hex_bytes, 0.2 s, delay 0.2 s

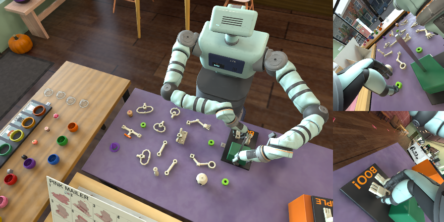R 292 1040 551, -1 100 0, 91 1 -42, 17, tips 7 24 105, 18 52 107, 3 54 107. L 260 947 373, 0 100 0, 100 0 -8, 29, tips 13 -19 105, 18 -60 105, 3 -60 106. Base. Camera 1098, -6 82 56, 100 7 0

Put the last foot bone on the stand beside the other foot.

7FF807809800800800F9C800800800800800800800800800800800800800800800A59800800800800800800800800800800800800
